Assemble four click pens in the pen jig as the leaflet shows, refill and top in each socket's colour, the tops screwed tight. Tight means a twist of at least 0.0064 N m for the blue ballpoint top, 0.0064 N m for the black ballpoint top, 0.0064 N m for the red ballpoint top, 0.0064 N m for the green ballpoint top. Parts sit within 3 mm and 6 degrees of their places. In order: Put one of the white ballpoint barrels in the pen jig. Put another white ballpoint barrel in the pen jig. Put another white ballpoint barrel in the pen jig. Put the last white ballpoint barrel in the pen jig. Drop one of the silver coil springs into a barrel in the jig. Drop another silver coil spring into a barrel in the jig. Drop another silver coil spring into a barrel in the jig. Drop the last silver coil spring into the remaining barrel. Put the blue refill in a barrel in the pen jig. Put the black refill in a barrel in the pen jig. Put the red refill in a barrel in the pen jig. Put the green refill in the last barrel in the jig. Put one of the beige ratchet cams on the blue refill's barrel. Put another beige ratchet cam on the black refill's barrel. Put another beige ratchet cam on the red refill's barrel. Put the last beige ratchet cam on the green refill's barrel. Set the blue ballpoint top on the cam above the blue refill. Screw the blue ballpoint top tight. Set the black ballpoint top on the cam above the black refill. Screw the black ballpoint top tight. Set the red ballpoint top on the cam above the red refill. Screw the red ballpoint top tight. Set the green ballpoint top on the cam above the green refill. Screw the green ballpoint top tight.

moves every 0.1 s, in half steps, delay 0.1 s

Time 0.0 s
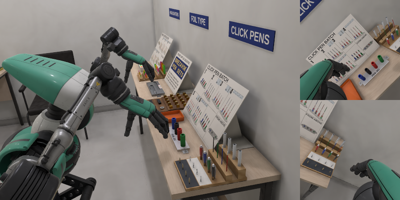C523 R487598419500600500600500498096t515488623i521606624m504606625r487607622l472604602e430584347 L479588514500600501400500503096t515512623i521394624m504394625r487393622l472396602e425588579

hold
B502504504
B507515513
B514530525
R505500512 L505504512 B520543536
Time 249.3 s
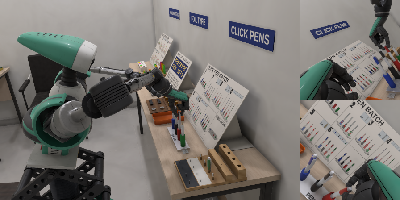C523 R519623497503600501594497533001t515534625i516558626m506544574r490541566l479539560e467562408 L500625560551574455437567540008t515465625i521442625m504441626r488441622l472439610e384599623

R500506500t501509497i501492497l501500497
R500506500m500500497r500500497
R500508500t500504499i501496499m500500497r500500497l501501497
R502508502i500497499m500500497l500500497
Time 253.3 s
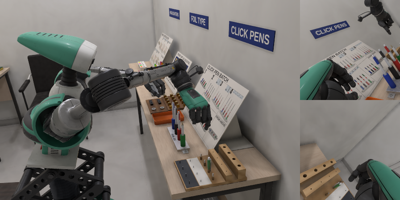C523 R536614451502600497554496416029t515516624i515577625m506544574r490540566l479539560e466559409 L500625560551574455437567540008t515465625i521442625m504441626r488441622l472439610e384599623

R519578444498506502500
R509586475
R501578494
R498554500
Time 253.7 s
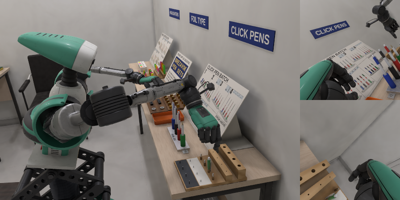C523 R540627439501600496550496413029t515516624i515577625m506544574r490540566l479539560e467567402 L500625559551574455437567540008t515465625i521442625m504441626r488441622l472439610e384599623

R498528500e507520495
R500510500500500498500e505520493
Re502510496
hold
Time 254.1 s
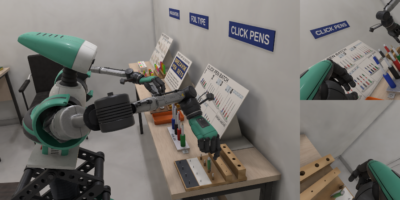C523 R540635439502600495550495413029t515516624i515577625m506544574r490540566l479539560e469572401 L500626560551574455437567540008t515465625i521442625m504441626r488441622l472439610e384599623

hold
hold
hold
R498514500t500505500i500496500
R498528500
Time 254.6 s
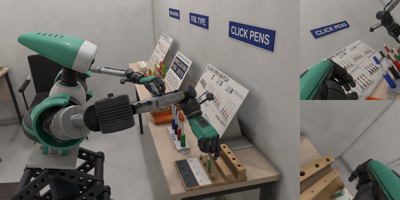C523 R540635439502600495550495413029t515516624i515577625m506544574r490540566l479539560e469572401 L500626560551574455437567540008t515465625i521442625m504441626r488441622l472439610e384599623

R500536500i500496500
R500532500t500503500i500496500
R500524500t500503500
R498512500i500497500
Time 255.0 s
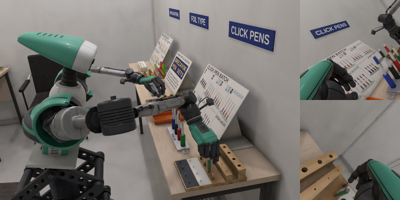C523 R540642439502600496550495413021t515521624i516572625m506544574r490540566l479539560e470575401 L500626560551574455437567540008t515465625i521442625m504441626r488441622l472439610e384599623

R500504500t500503500i500496500
Rt500503500
Rt500503500i500497500
Rt500503500i500497500
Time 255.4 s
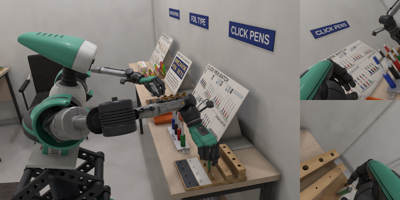C523 R540643439502600496550495413017t515524624i516568625m506544574r490540566l479539560e470575401 L500625560551574455437567540008t515465625i521442625m504441626r488441622l472439610e384599623

Rt500503500i500497500
Rt500503500i500496500
Rt500503500
Rt500503500i500496500
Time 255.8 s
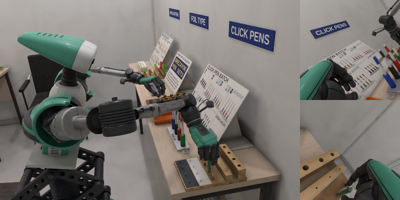C523 R540643439502600496550495413011t515528624i516564625m506544574r490540566l479539560e470575401 L500625560551574455437567540008t515465625i521442625m504441626r488441622l472439610e384599623

Rt500503500i500496500
Rt500503500i500496500
R498496500t500503500i500496500
R498490500t499503500i500496500
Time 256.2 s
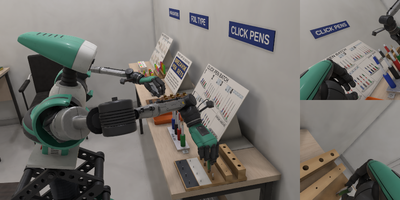C523 R540643439502600496550495413004t516532624i516559625m506544574r490540566l479539560e470575401 L500626560551574455437567540008t515465625i521442625m504441626r488441622l472439610e384599623

R500474500500492500500t499503500i500496500
R500458500500482500500t499503500i500495500
R500440498500472500500t501500500i500499500
R498426500502468500500t501504499i501495498m500500499l500500499e467476474
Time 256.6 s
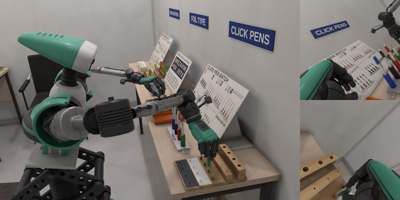C523 R540637439503600496557495418002t515534624i516557626m506544574r490540566l479539560e469574400 L500626560551574455437567540008t515465625i521442625m504441626r488441622l472439610e384599623

R500418502502464500500t501509497i501492496m500500497r500500497l500500497
R497416506500464500500l501500497
R494424515500464500500t500510497i501492497m500500497r500500497
R489434525500464500500t501509498m500500497r500500497l501501498
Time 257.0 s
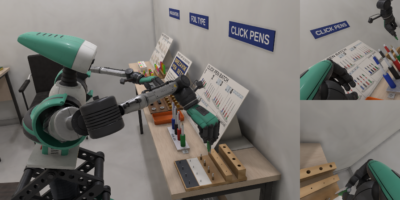C523 R540621440503600497575495434000t515535624i516555625m506544571r490540563l479539557e462570394 L500625560551574455437567540008t515465625i521442625m504441626r488441622l472439610e384599623

R486454531500466502500m500500497l500500498e489506487
R486468533502468502500m500500497r500500497l500500498
R488484533502466502500m500500497r500500497l500500498
R486486537502464500500
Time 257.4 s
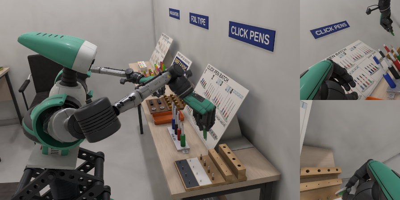C523 R537612447503600498590496457000t515535624i516556625m506544567r491540560l479540554e459571391 L500626560551574455437567540008t515465625i521442625m504441626r488441622l472439610e384599623

R483492540502464500500m500500497r500501498l500501498
R481496546502464500500
R480498552502464500500m500500497r499501498l500501498
R477500556500464500500
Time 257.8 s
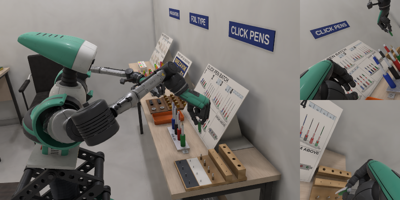C523 R534610455503600499597497478000t515535624i516556625m506544565r491541558l479541552e458571390 L500625560551574455437567540008t515465625i521442625m504441626r488441622l472439610e384599623

R477500560500464500500
R475500560502462500500m500501499r500502499l500501499e503494506
R477498560502462500500
R477498558502464500500
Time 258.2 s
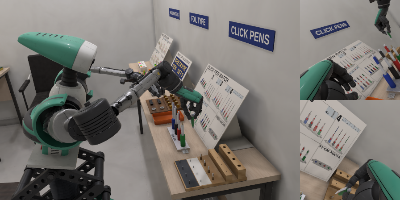C523 R529611466503600500600497504000t515535624i516556625m506545563r490542556l478542551e459571391 L500626560551574455437567540008t515465625i521442625m504441626r488441622l472439610e384599623

R477500556502466500500
R480500548502468500500
R486498537502468500500
R489500525502470502500
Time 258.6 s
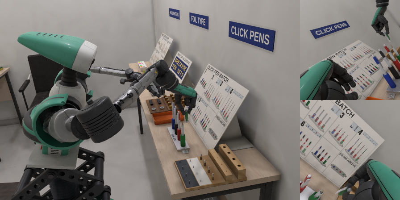C523 R524611478503600502595497530001t515535624i516556625m506545563r490543556l478542551e461571393 L500626560551574455437567540008t515465625i521442625m504441626r488441622l472439610e384599623

R489504525500476502500
R488510531500486500500e509496511
R489518529e509496511
R492524519502498500500e505498507
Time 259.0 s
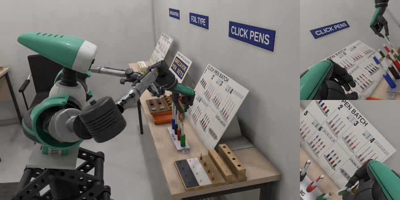C523 R522612483502600502591497541001t515535624i516556625m506545563r490543556l478542551e462571394 L500625560551574455437567540008t515465625i521442625m504441626r488441622l472439610e384599623

R495518507
R498508502
R500502500
hold
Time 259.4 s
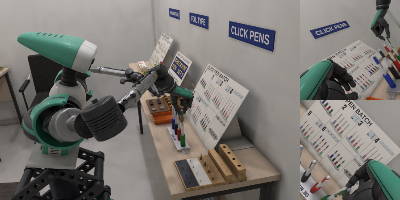C523 R521615485502600502591497541001t515535624i516556625m506545563r490543556l478542551e463571395 L500625560551574455437567540008t515465625i521442625m504441626r488441622l472439610e384599623

hold
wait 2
R500500502498500500500
R500500502496500502500
R500502502
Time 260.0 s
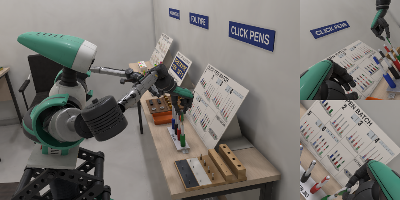C523 R522615485502600502591498541001t515535624i516556625m506545563r490543556l478542551e464571395 L500625560551574455437567540008t515465625i521442625m504441626r488441622l472439610e384599623

R498504502
R496508502
R496508502500500496500
R496508500503500492500
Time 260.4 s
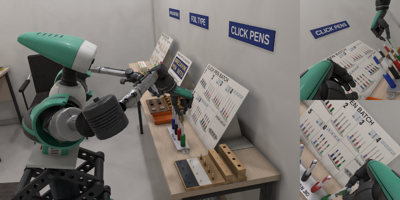C523 R521616485501600501591499541001t515535624i516556625m506545563r490543556l478542551e464571396 L500626560551574455437567540008t515465625i521442625m504441626r488441622l472439610e384599623

R494510497505500489500
R494512495505500489500
R494510497505500489500
R496510498505500491500t502509497i501493498
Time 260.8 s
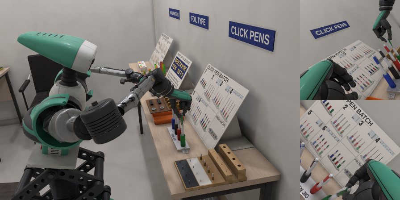C523 R521618485508600503591492541001t515535624i516556625m506545563r490543556l478542551e462573393 L500626560551574455437567540008t515465625i521442625m504441626r488441622l472439610e384599623

R498508500503500494500
R498508500
R496504498
R494502495i502491497
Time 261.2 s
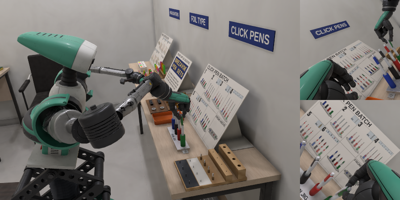C523 R520620485512599506590487541000t516536624i516557626m506545563r490543556l478542551e462574391 L500625560551574455437567540008t515465625i521442625m504441626r488441622l472439610e384599623

R493500495
R494502497500500502500
R502502502497500508500
R509504505494500513500
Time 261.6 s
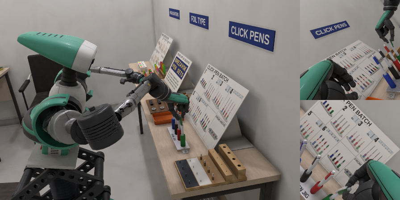C523 R519620484512599506590487541000t516536624i517557626m506545563r490543556l478542551e461575390 L500625560551574455437567540008t515465625i521442625m504441626r488441622l472439610e384599623

R513504506492500517500
R500500500500500500500
hold
hold
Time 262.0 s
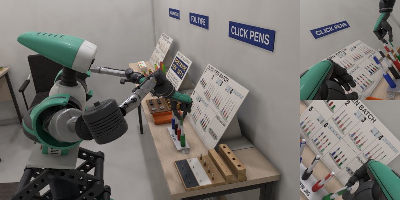C523 R521620485505600502591494541000t516536624i517557626m506545563r490543556l478542551e463574393 L500626560551574455437567540008t515465625i521442625m504441626r488441622l472439610e384599623

hold
hold
hold
R500500500500506500500
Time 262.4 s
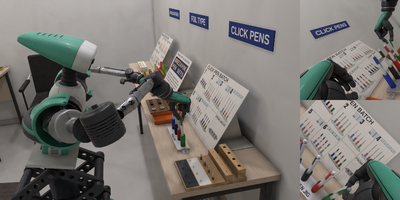C523 R520620485508600504591491541000t516536624i517557626m506545563r490543556l478542551e462574392 L500625560551574455437567540008t515465625i521442625m504441626r488441622l472439610e384599623

R500500500500538500500
R500500502500568500500e526462551
R500500504500558498500
hold
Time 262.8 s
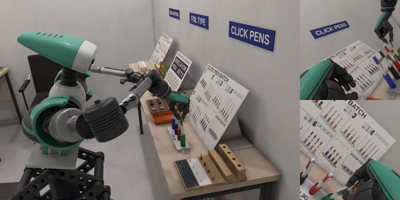C523 R520620484508600502598492519000t516536624i517557626m506545563r490543556l478542551e465571397 L500625559551574455437567540008t515465625i521442625m504441626r488441622l472439610e384599623

R500500498
hold
hold
hold
